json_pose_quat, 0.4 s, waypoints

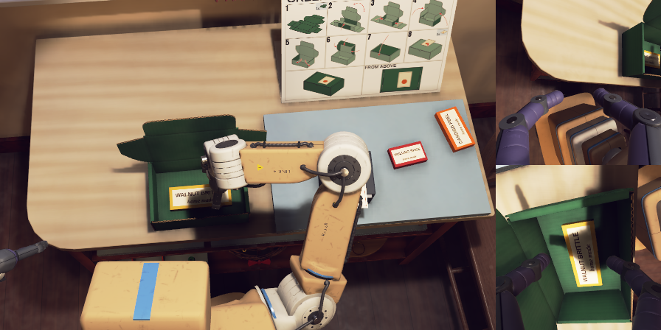R 377 -214 105, 12 3 -99, -87 48 -9, 66, tips 0 -42 146, 0 41 146. L 359 207 164, 33 -47 -82, -18 -88 44, 35, tips 0 26 146, 0 -25 146. Base. Camera -77 -102 1389, 34 -14 -93, -35 -93 1
{"right": {"position": [0.377, -0.214, 0.105], "rotation": [0.061, -0.509, 0.858, -0.016], "gripper": 0.066, "thumb": [0.000, -0.042, 0.146], "index": [0.000, 0.041, 0.146]}, "left": {"position": [0.359, 0.207, 0.164], "rotation": [0.238, 0.952, -0.046, 0.185], "gripper": 0.035, "thumb": [0.000, 0.026, 0.146], "index": [0.000, -0.025, 0.146]}, "base": [0.000, 0.000, 0.000]}

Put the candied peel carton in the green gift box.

{"right": {"position": [0.389, -0.325, 0.110], "rotation": [0.167, -0.301, 0.939, -0.010]}, "left": {"position": [0.359, 0.206, 0.165], "rotation": [0.237, 0.953, -0.046, 0.186], "index": [0.000, -0.026, 0.146]}}
